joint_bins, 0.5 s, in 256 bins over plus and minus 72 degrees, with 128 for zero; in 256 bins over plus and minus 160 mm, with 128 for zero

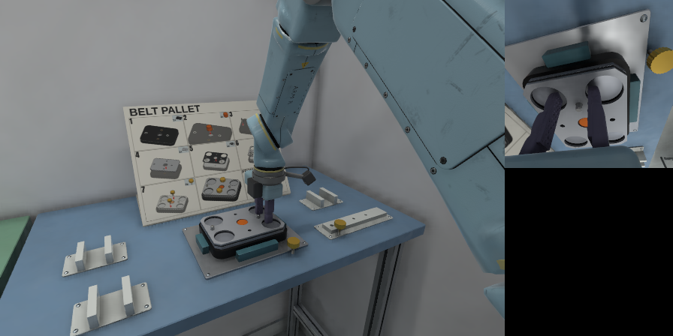R joints 9 44 -3 97 -8 46 -116, 594 -105 50, 0 0 -100, -100 1 0, 34. Torso joints 539. Base. Camera 135 170 361, 83 -43 -34, -46 -89 1

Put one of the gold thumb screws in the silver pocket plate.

144 119 130 136 125 130 114 119 128 128 128 128
